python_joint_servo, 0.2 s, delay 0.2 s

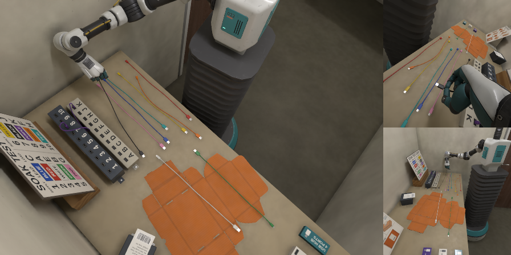R joints 16 51 77 85 -105 -81, 351 -464 944, -17 0 -98, 14 99 -3, 0, tips 18 38 106, 19 52 108, 7 45 63, -10 43 57, -22 41 52. Torso joints 458. Base. Camera 834 158 2041, -40 -11 -91, -49 86 11
arm.servo_j([0.273, 0.888, 1.345, 1.484, -1.832, -1.421])
arm.gripper.move(0.000)
arm.move_thumb(0.018, 0.038, 0.106)
arm.move_index(0.019, 0.052, 0.108)
arm.move_middle(0.007, 0.045, 0.063)
arm.move_ring(-0.010, 0.043, 0.057)
arm.move_little(-0.022, 0.041, 0.052)
torso.move(0.458)
base.move(0.000, 0.000, 0.000)

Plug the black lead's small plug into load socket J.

arm.servo_j([0.092, 0.968, 1.544, 1.519, -1.534, -1.474])
arm.move_thumb(0.019, 0.047, 0.102)
arm.move_index(0.021, 0.044, 0.103)
arm.move_ring(-0.010, 0.043, 0.056)
arm.move_little(-0.021, 0.042, 0.051)
